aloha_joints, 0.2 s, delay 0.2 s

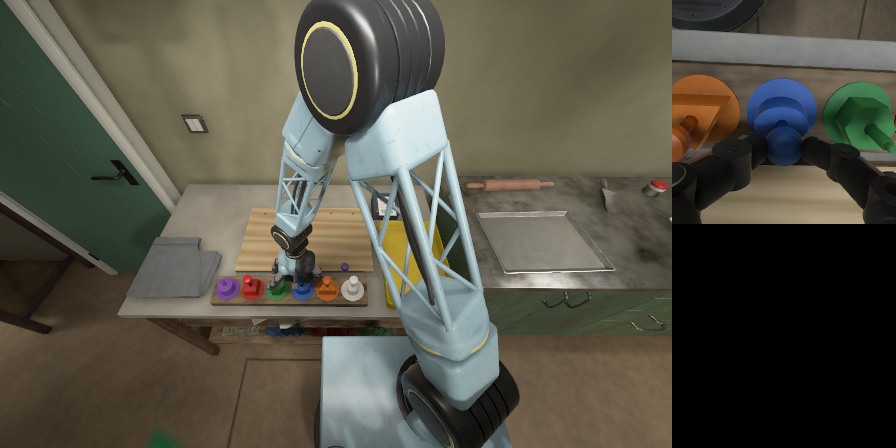R joints -34 31 9 132 -12 17 -36, 411 325 123, 0 3 -100, 1 100 3, 23, tips 0 -24 174, 30 102 174, 0 23 176, -30 94 176. Torso joints 630. Base. Camera 14 202 925, 62 0 -78, 0 -100 0
[-0.586, 0.547, 0.166, 2.296, -0.209, 0.290, -0.631, 0.15, 0.000, -0.024, 0.174, 0.030, 0.102, 0.174, 0.000, 0.023, 0.176, -0.030, 0.094, 0.176, 0.630, 0.000, 0.000, 0.000]

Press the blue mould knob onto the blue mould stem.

[-0.579, 0.542, 0.172, 2.296, -0.207, 0.299, -0.635, 0.16, 0.000, -0.025, 0.174, 0.030, 0.103, 0.174, 0.000, 0.024, 0.176, -0.030, 0.094, 0.176, 0.629, 0.000, 0.000, 0.000]
